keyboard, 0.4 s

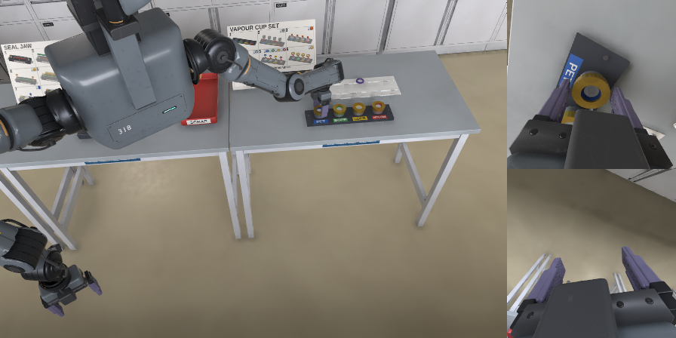R -536 1007 403, 0 100 0, -85 0 -53, 94. L 223 1214 1340, 0 100 0, -32 0 95, 67. Base. Camera 1265, -5 77 64, 100 6 0

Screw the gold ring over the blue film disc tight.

L> x22
